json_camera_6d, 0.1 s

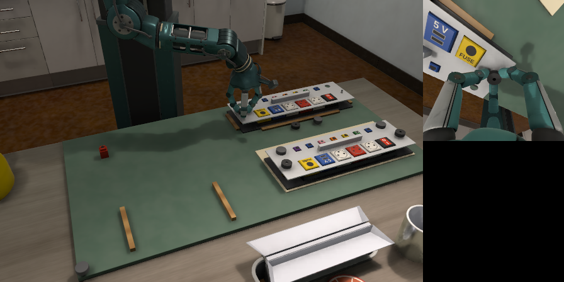R 99 -95 1182, 0 79 61, -90 27 -35, 21, tips 0 -18 152, 17 10 151, -16 9 151. Base. Camera 1457, -1 -79 -61
{"arm": {"position": [0.099, -0.095, 1.182], "rotation": [0.441, 0.549, -0.710, -0.898, 0.269, -0.349], "gripper": 0.021, "thumb": [0.000, -0.018, 0.152], "index": [0.017, 0.010, 0.151], "middle": [-0.016, 0.009, 0.151]}, "base": [0.000, 0.000, 0.000]}

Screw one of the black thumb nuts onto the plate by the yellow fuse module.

{"arm": {"position": [0.100, -0.096, 1.182], "rotation": [0.212, 0.594, -0.776, -0.977, 0.135, -0.164], "gripper": 0.006, "thumb": [0.001, -0.006, 0.146], "index": [0.001, -0.001, 0.142], "middle": [-0.002, 0.004, 0.145]}, "base": [0.000, 0.000, 0.000]}
